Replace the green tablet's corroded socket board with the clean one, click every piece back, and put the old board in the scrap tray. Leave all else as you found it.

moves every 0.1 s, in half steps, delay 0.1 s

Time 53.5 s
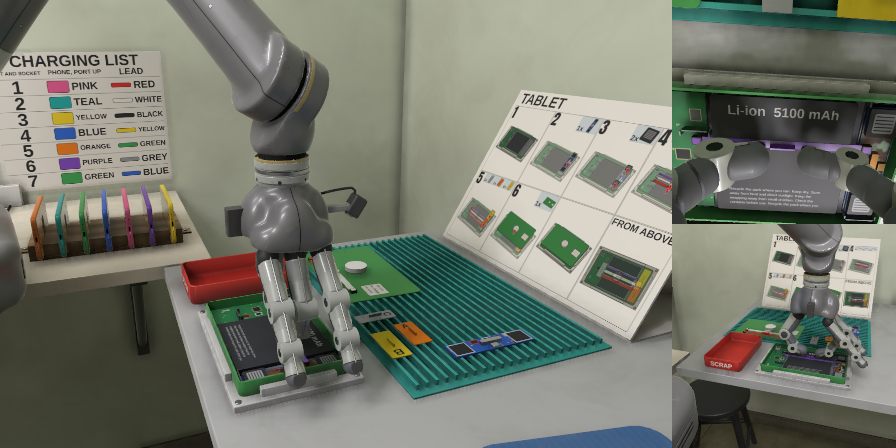C519 R481581404500600500538500407019t500477658i530625657m500520660r470625657e416455451

hold
hold
hold
Rt500506499m500495500
hold
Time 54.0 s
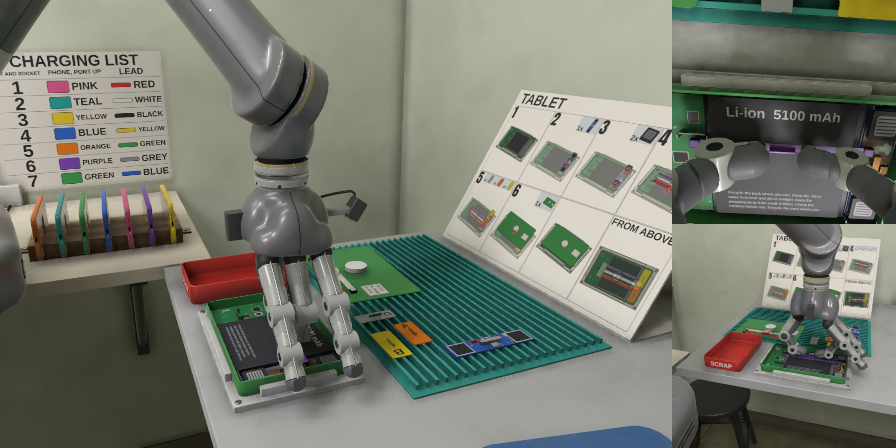C519 R481582404500600500538500407019t500477658i530625657m500520660r470625657e416455451

hold
Rt500499500m500495500
R500500498t500502498i500499501m500494497r500499501
Rt500509494i500494505m500485491r500495504
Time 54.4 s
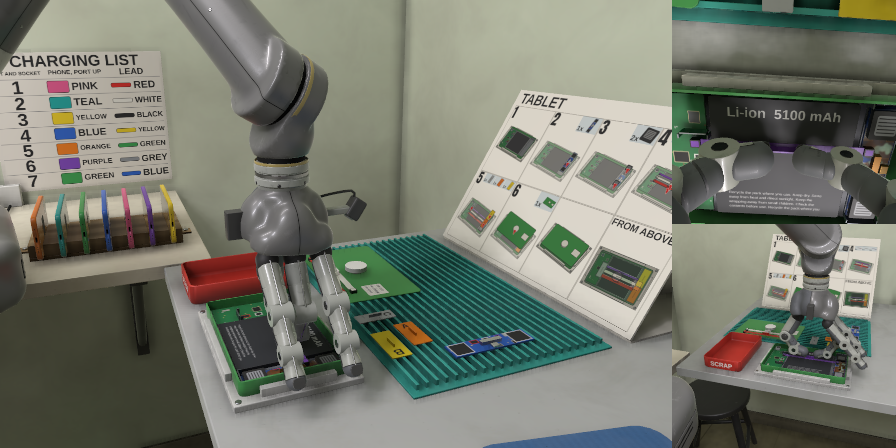C519 R481582404500600500538500407012t500480658i530625657m500516661r470625657e416455451

Rt500516490i500493506m500477484r500493506
Rt500517489i500493506m500475482r500493506
Rt500519489i500492506m500473482r500492506
Ri500492506r500492506
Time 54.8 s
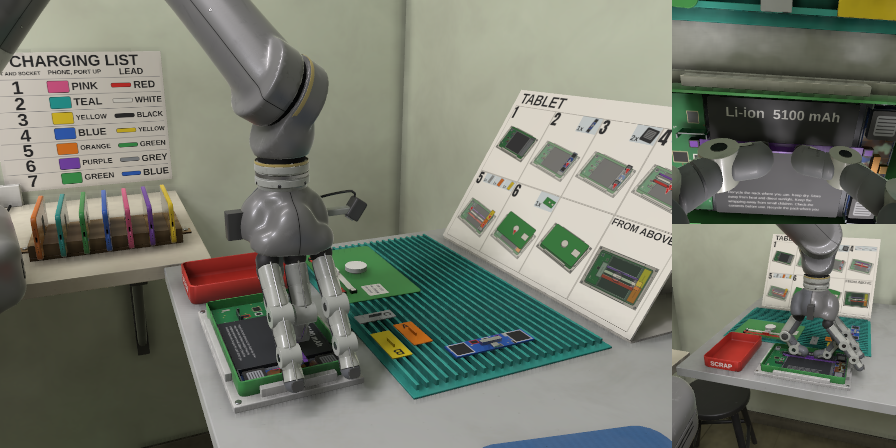C519 R482582404500600500538500407012t500480658i530618663m500515660r470618662e416455451

R500498500i500492506r500492506
R500496500i500492505r500492505
R500494500i500492505m500472481r500492505
R500490500
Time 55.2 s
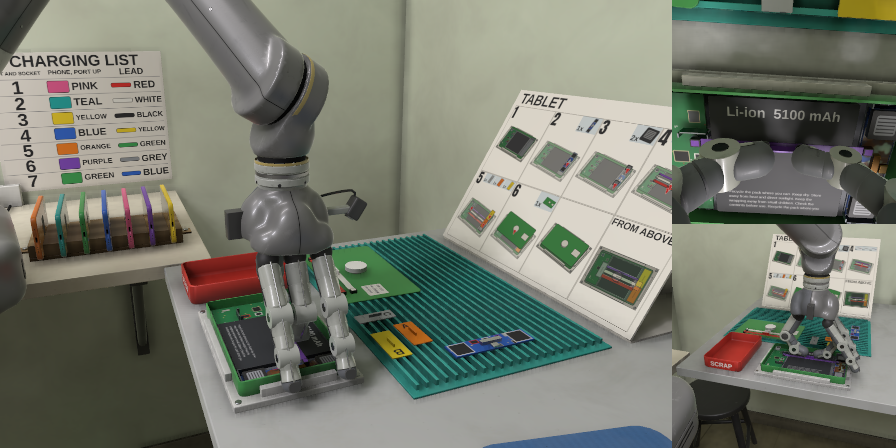C519 R481582404500600500538500407011t500481659i530608670m500516661r470608670e416455451

R500486500i500493504m500472480r500493504
R500486500
R500490500
R500490500i500496502r500496502
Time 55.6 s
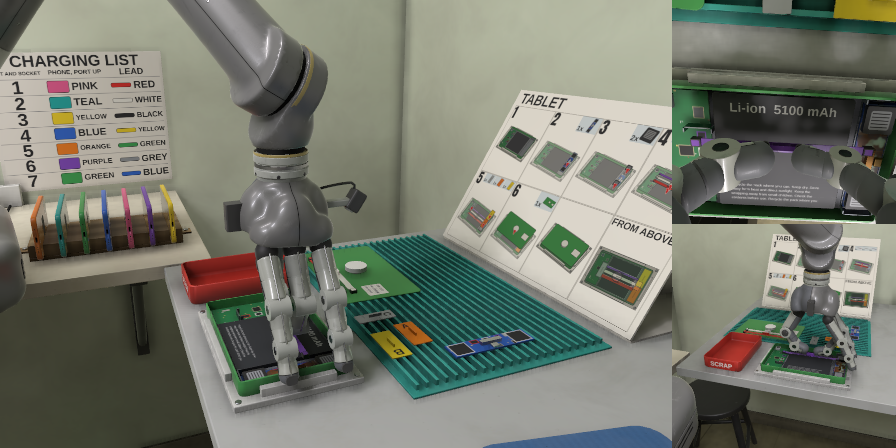C519 R482579404500600500538500407011t500481659i530601674m500516661r470601674e415454451

R500488500
R500488500
R500490500i500498501r500498501
hold
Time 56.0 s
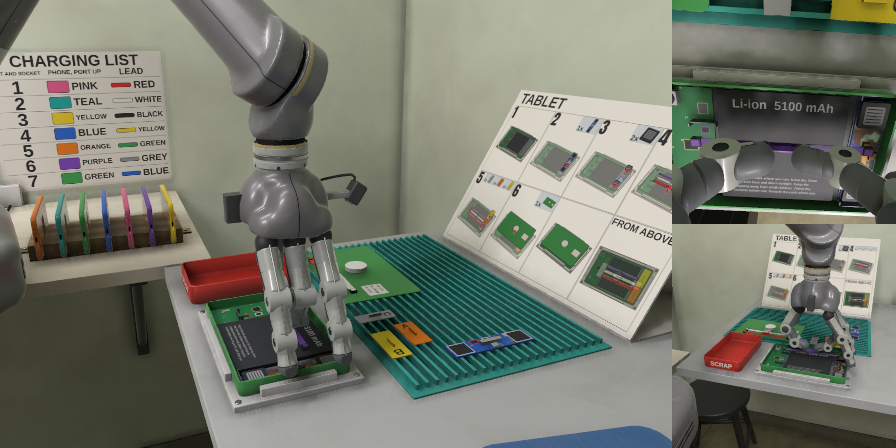C519 R481577404500600500538500407011t500481659i530598675m500516661r470598675e413453450

hold
hold
R506494510t500515490i500498500m500476484r500498501
R514488522t500512493i500498501m500481488r500497501
R524488542498500500500t500508495i500497501m500486492
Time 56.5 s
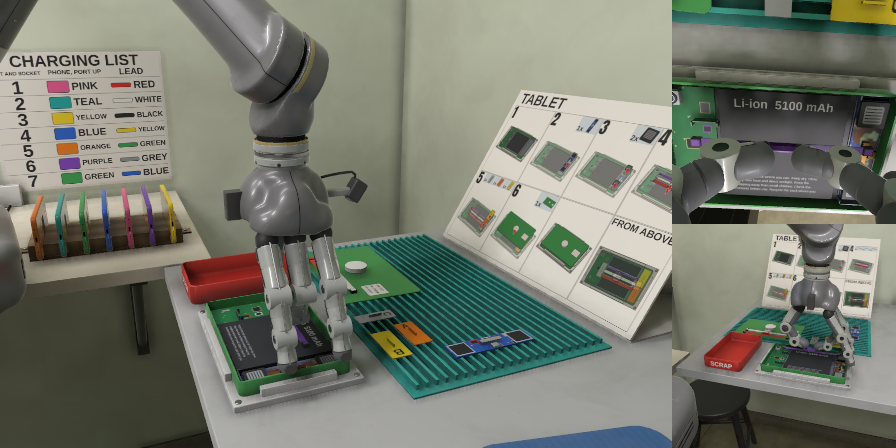C519 R482576405500600500538500407011t500481659i530596676m500516661r470597676e413453451

R533492558t500506496i500497501m500489493
R541496574498502498500t500505497i500498500m500491495r500499500
R547498583498502498500t500504497m500493495
R549500589i500503499m500494496r500502499
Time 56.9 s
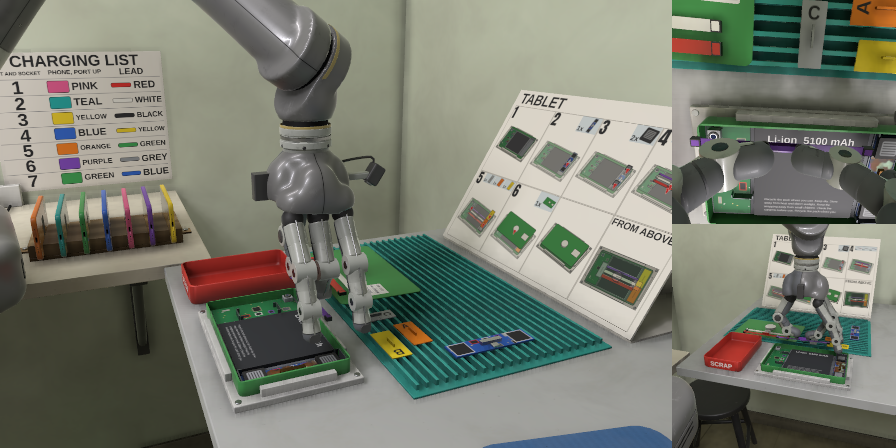C519 R489574417500600499537499407011t500480659i530593677m500515661r470594677e412456457

R551502589498502498500t500503498i500506497m500495497r500505498e511536548
R551504587498502498500i500509496r500508496
R549506587i500510495m500496498r500510495
R545510579498500498500i500510495r500510495
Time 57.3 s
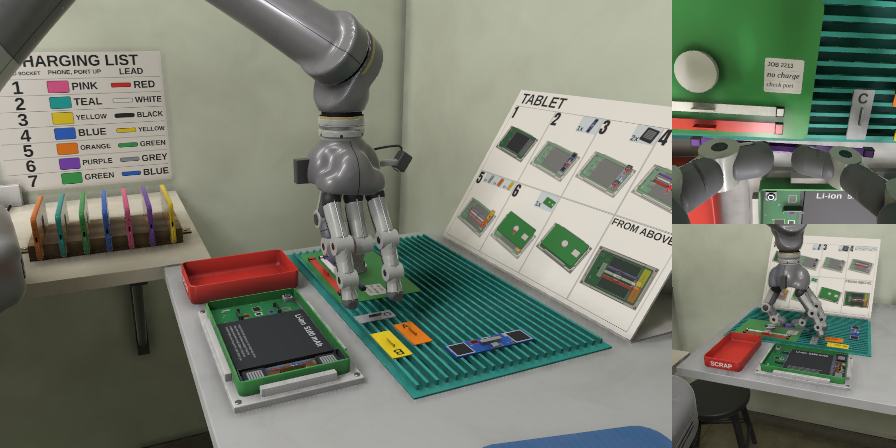C519 R500574436501600497536496407012t500480659i530598675m500516661r470598675e415463467

R541512570498502498500t500502499i500508495r500509495
R535514562i500507496r500507496
R529516550i500505497m500497498r500505496
R522520534500500498500i500504497r500504497
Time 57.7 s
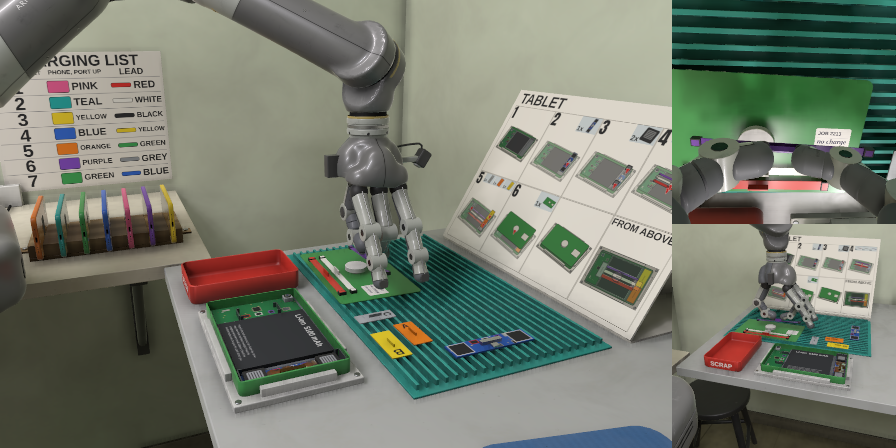C519 R509577452501600495535495406012t500480659i530608669m500516661r470609669e418471474

R514524524i500503498r500503498
R508524512r500503498
R504518502i500502499
Ri500501499r500501499
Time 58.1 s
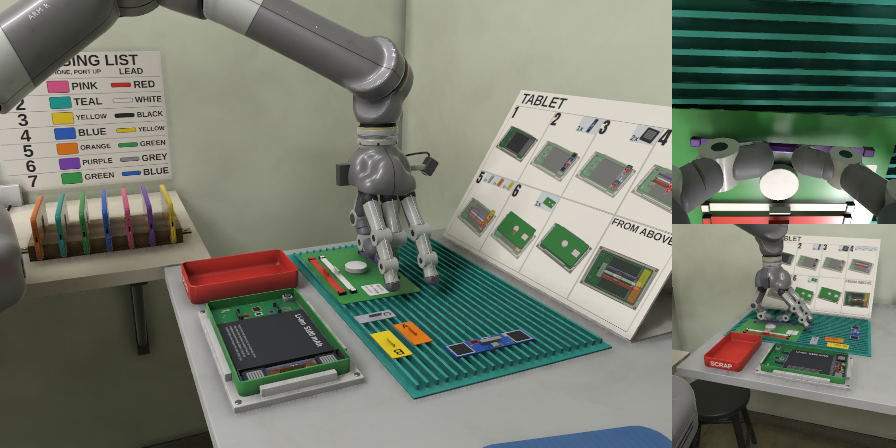C519 R513582458502600495535494406012t500480659i530613666m500516660r470613666e421476476

R498502500i500501499r500501499
hold
hold
R500500500m500497499
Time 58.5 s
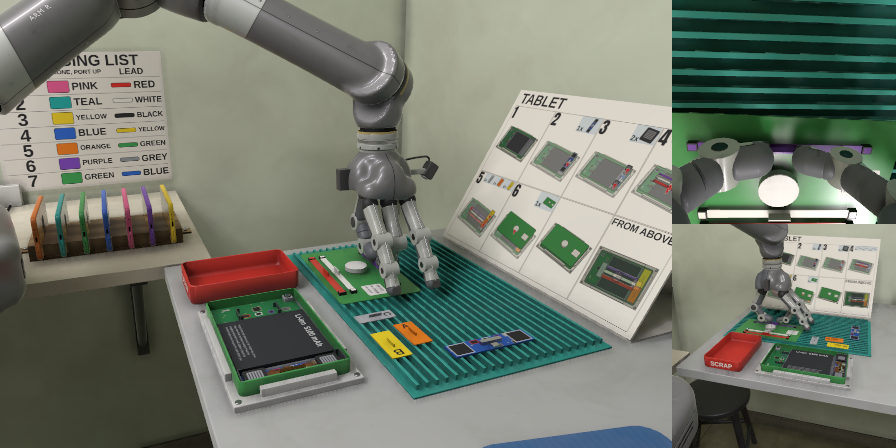C519 R513583458502600495535495406012t500480659i530615665m500516660r470614665e421476476

R500496500t500501500m500499500
R500482500t500499500m500501500
R500466500t500497500m500502500
R500448498m500503500
R500436500t500499500i500504497r500504497
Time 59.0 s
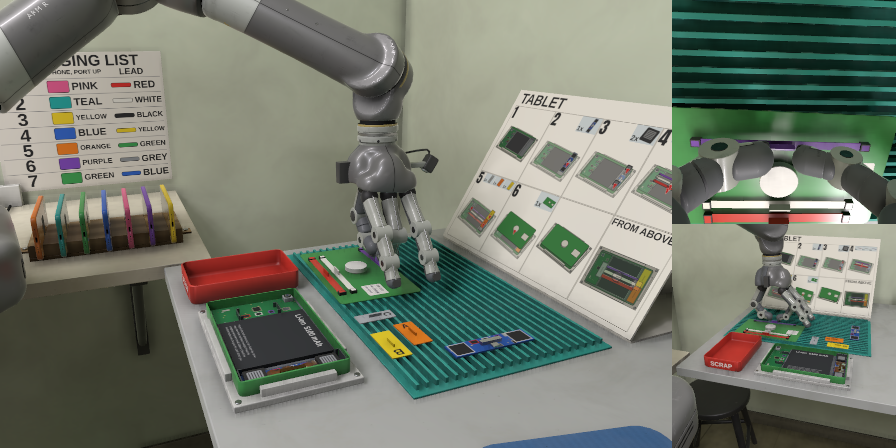C519 R513579458502600495535495406013t500480659i530615665m500517660r470615665e420475475

R500440500i500507495r500507495e488484494
R500456500i500508494r500508494
R500480502t500500499i500506495r500506495
R500494500i500503497r500503497
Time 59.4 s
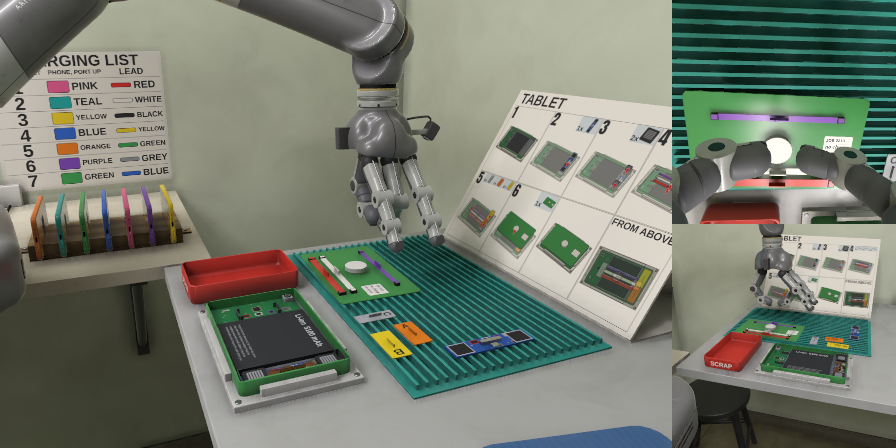C519 R513567458502600495535495406017t500479659i530621660m500519661r470621660e417471474

Ri500502498r500502498
hold
Rt500500501r500501499
Rt500492508m500508507
Rt500473519m500530518
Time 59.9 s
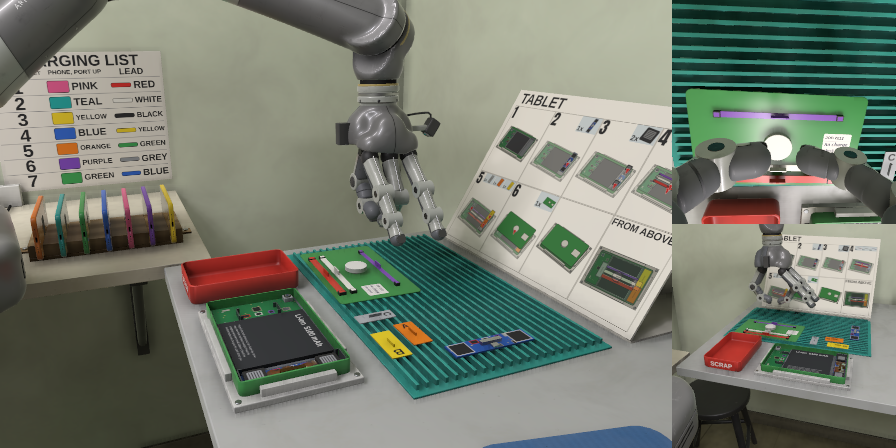C519 R513566458502600495535495406017t500478658i530624657m500519661r470624657e417470474

Rt500446520m500549519
Rt500442513m500557511
Rt500456503
Rt500472496m500526497
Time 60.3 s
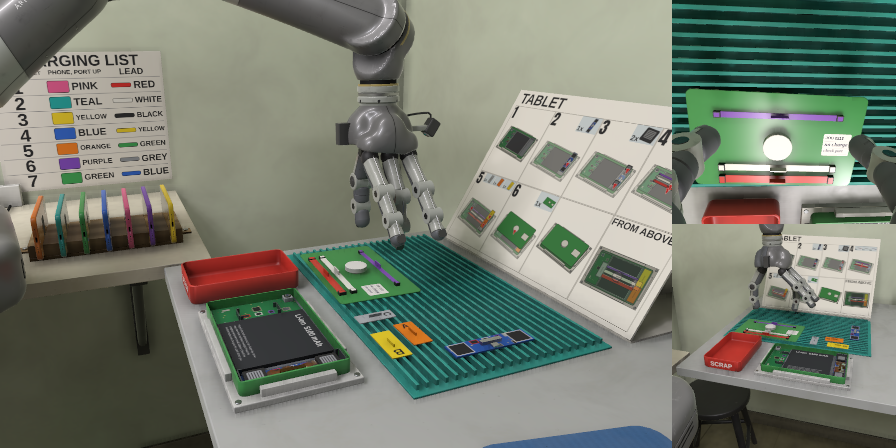C519 R513566458502600495535495406123t500427681i530624657m500573681r470624657e417470474

hold
Rt500493497
R500498498t500501498m500498499
R498498494500504500500t500510499m500489499
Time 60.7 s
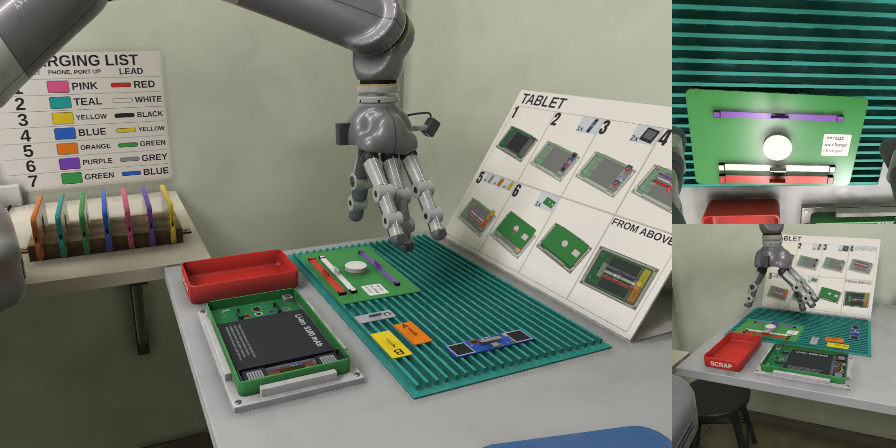C519 R513566458502600495535495406152t500409677i530624657m500590679r470624657e417470474

R496500486500508500500t500510499
R494500480502514500500t500511499m500489499
R494500472502518502500t500508500m500489500
R490500464502522502500t500508500m500488500
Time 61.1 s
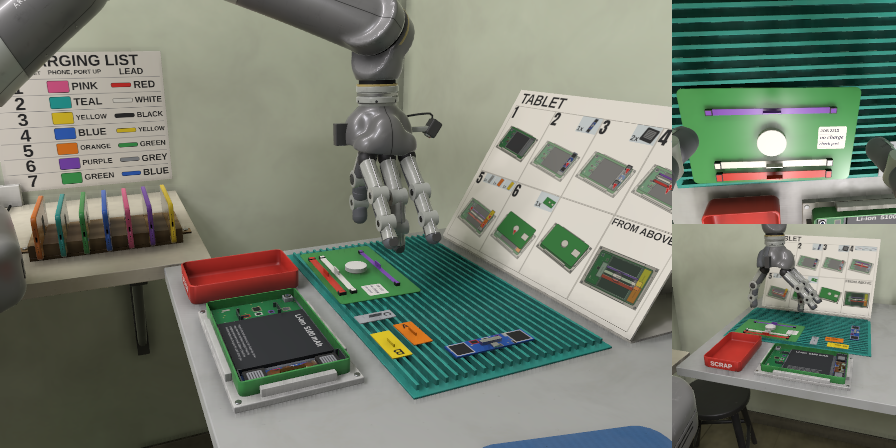C519 R512566455501600496527495404132t500421676i530624657m500576678r470624657e417470473

R488500458502526500500t500506500m500487500
R487498454502528500500t500506500m500488500
R487500452502528500500t500507499m500488500
R487502452502530500500t500508499m500488500
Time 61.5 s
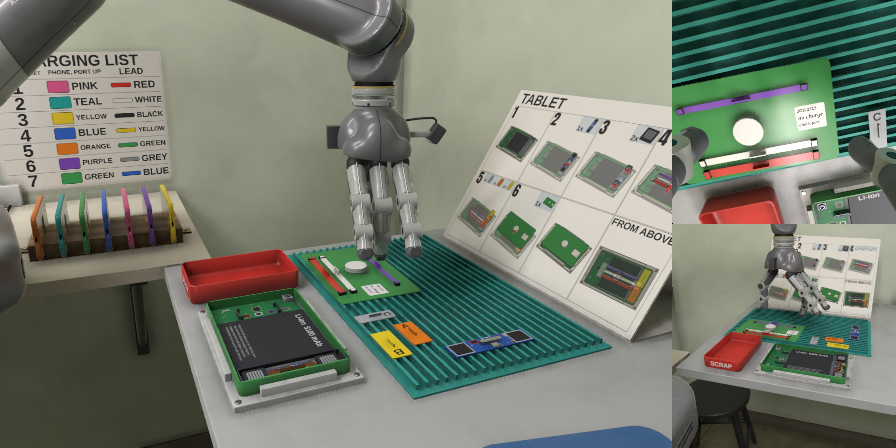C519 R509566445500600497508497400110t500428676i530624657m500561678r470624657e417469472

R487500452502530500500t500509499m500488500
R487500452502530500500t500509500m500488500
R487500452502528500500t500509500m500488500
R487500452502528500500t500510500m500488500
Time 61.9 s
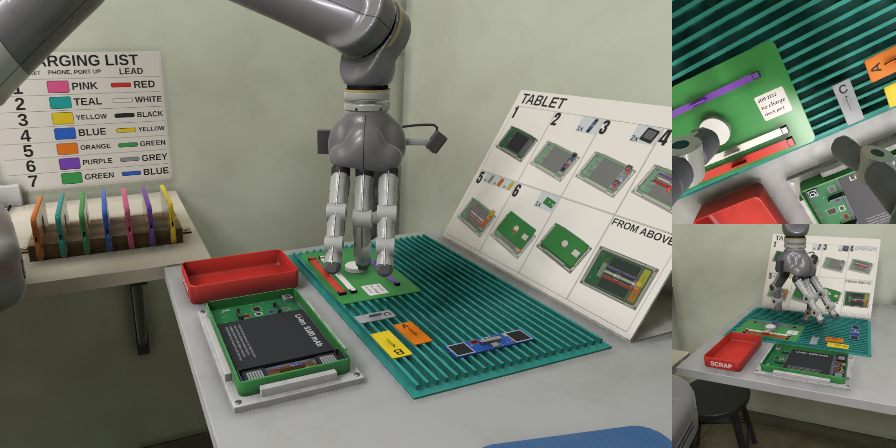C519 R506566435500600499484499401086t500437676i530624657m500547678r470624657e418468470

R487500454502530500500t500510500m500488500
R487500454502530500500t500510500m500488500
R487500452502528500500t500512500m500488500
R485500452502528498500t500512500m500488500
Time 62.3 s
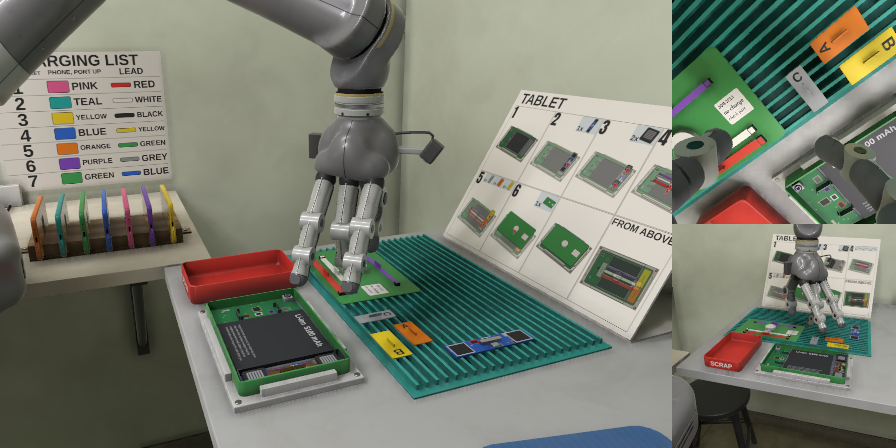C519 R503566425500600501463501407062t500448676i530624657m500533678r470624657e419468468

R485500452502530498500t500512500m500488500
R487500454502530498500t500512500m500494500
R487500452502530500500t500512500m500495500e512508496
R487500454502528500500t500512500m500496500e512510496
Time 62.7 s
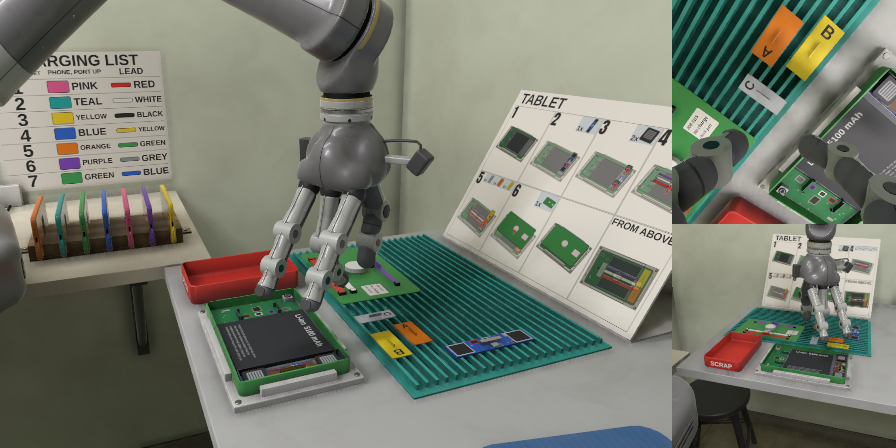C519 R500566414502600503443503418037t500461676i530624657m500522678r470624657e421467466

R487500454502528498500t500512500
R485500454502530498500t500512500
R485500454502530498500t500501500m500498500
R486502456500528498500t500500499i500497503m500497499r500497503
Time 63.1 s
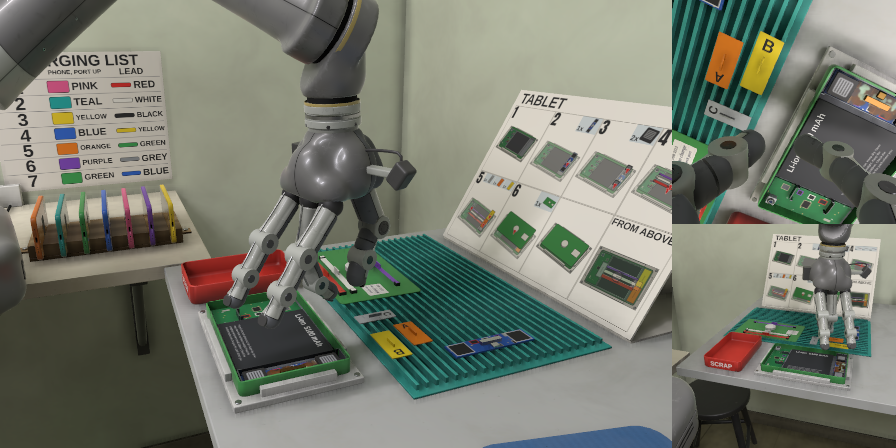C519 R497566404504600504426506433020t500474676i530624657m500518678r470624657e424469465

R487500454500528498500t500505500i500501500m500501500r500501500
R486500456502528498500t500504499i500498502m500498499r500498502
R486500460500526498500t500503500i500498502r500496503
R490500468500522498500t500502500i500501499m500501500r500500499
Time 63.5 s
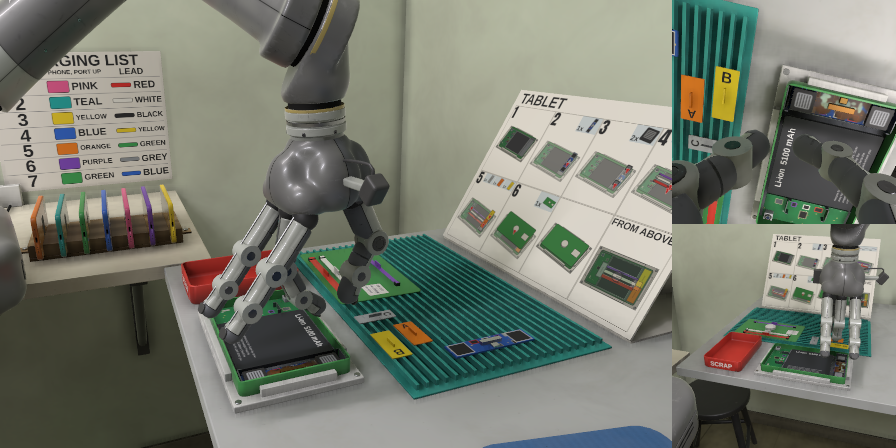C519 R494566394506600504413508451017t500477675i530623659m500517678r470623659e426470463

R492500474500516498500t500501500i500502498m500499500r500503497
R494500480500512500500i500501499m500499500r500505496
R496500488500508500500i500499501r500503497
R498500494i500503497m500500501r500506495
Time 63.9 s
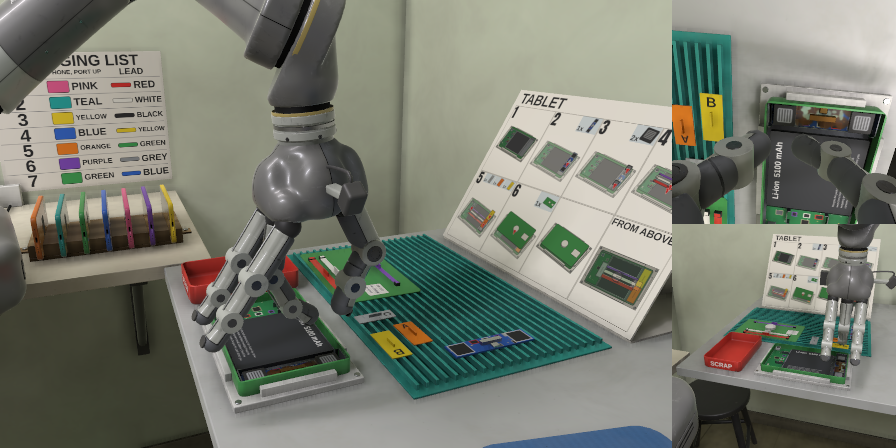C519 R492566389508600503408508462015t500478675i530621660m500516677r470620662e428471462

Rt500501500i500502498m500499500r500502498
Rt500502501i500504496m500502501r500504497
Ri500505496m500502500
R500504500
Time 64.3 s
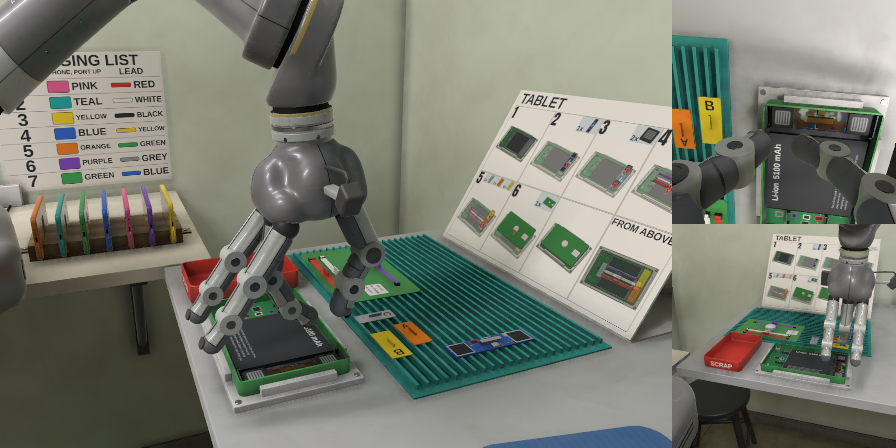C519 R492566388508600503408509462014t500478676i530620661m500516678r470624657e429471461

R498522500t500501500i500504496
R496540500i500501499
R498546500r500502498
R500542500
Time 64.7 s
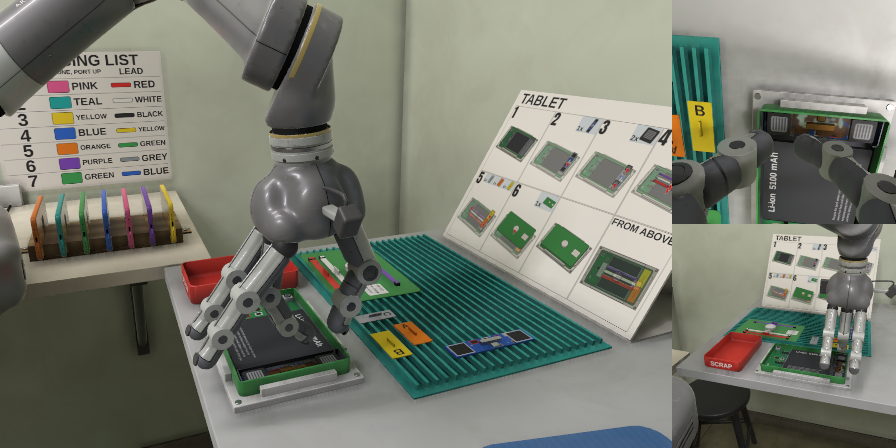C519 R492572388508600503408508462015t500479676i530625657m500518678r470623659e430473462

R500532500
R498522500
R498512500
R500506500
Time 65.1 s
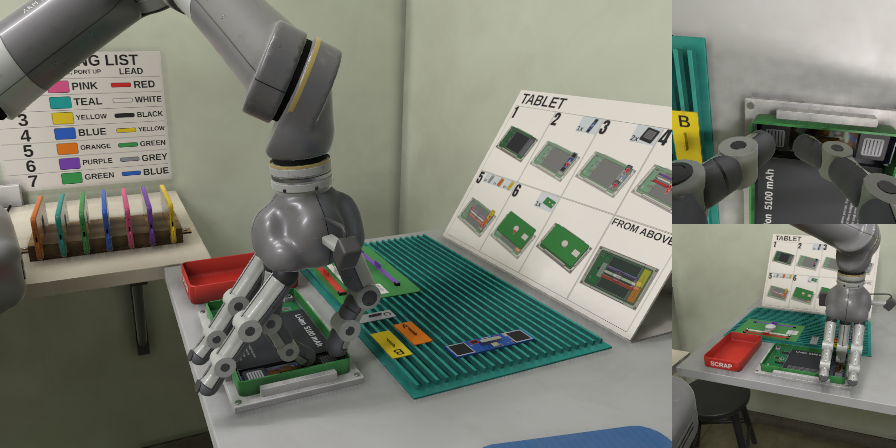C519 R492578388508600503408509462012t500481676i530625657m500517677r470623659e433476462

Rm500502501
hold
Rt500503500m500499501r500502498
Rt500504500m500498501
Rt500504500m500498501
Rt500499500m500497501
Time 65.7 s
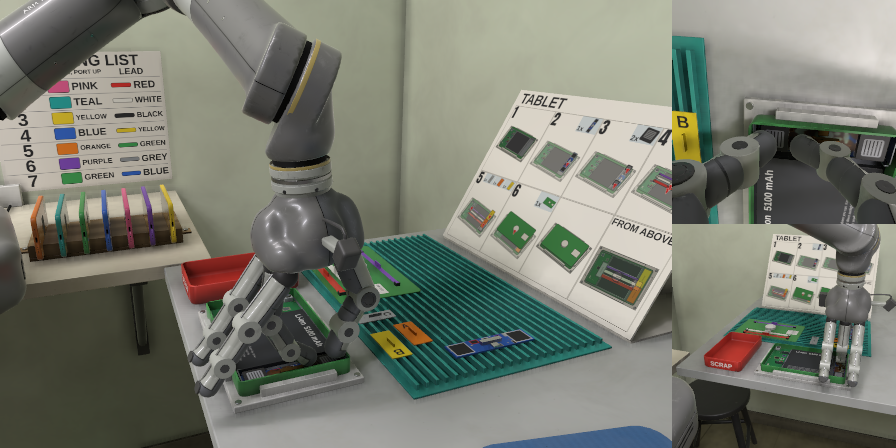C519 R492579388508600503408509462009t500482676i530625657m500514677r470622659e433476462

Rm500496500
Rt500498500m500496500
Rm500495500
Rm500496500
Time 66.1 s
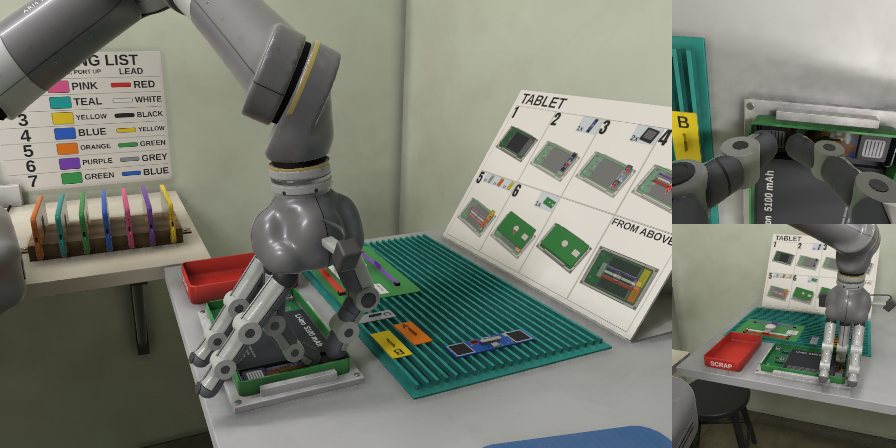C519 R492579388508600503408509462005t500482675i530625657m500511678r470622660e433476462

Rt500508497i500497502m500488494r500501499
Rt500522490i500494505m500469481r500499501
Rt500535480i500493506m500454463r500495504
Rt500538477i500492506m500451459r500493506
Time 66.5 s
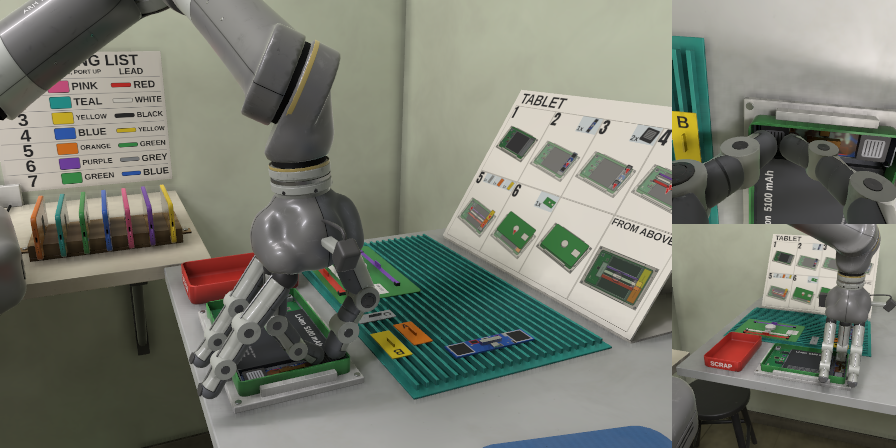C519 R492579388508600503408509462001t500482675i530622659m500507677r470621661e433476462

Ri500492506r500491507
Ri500492506r500492506
Ri500492505r500494504
R500498500i500492505
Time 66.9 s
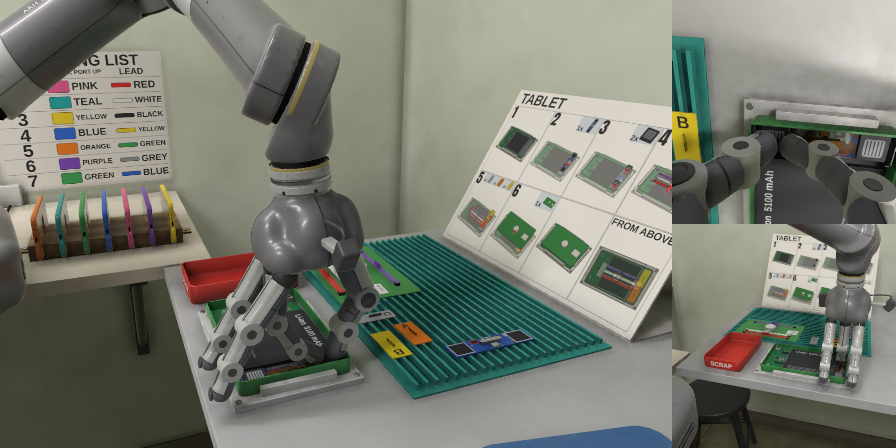C519 R492579388508600503408509463001t500482675i530613666m500507677r470612667e433476462

R500496500i500492505r500497502
R500492500i500492505r500495503
R500488500i500492505
R500490500
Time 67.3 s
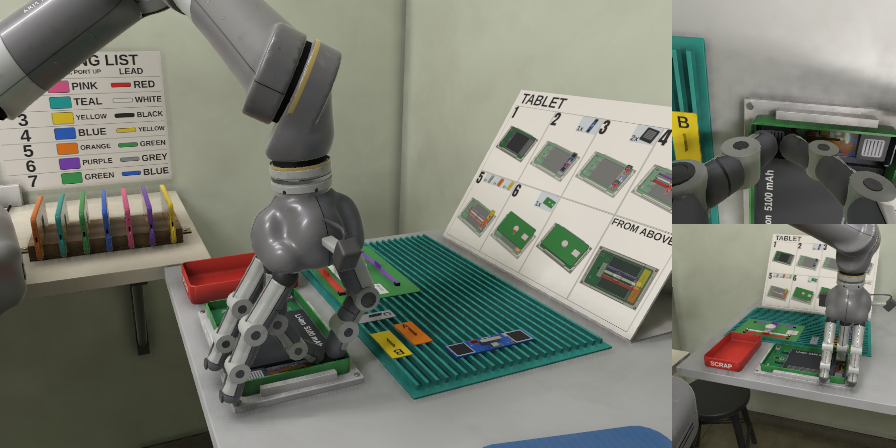C519 R492578388508600503408509463001t500482675i530604672m500507677r470608670e433476462

R500490500
R500490500i500499500r500497501
R500488500
R500488500r500497501
